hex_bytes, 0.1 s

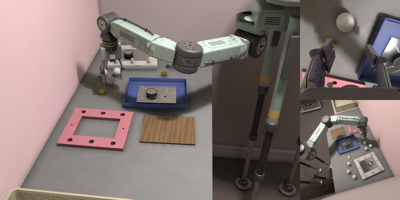R -171 784 1316, -1 100 1, 99 0 17, 64. Base. Camera 860, -1 57 82, 100 2 0

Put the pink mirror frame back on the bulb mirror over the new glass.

6EE76981F8007FE63876B800800800
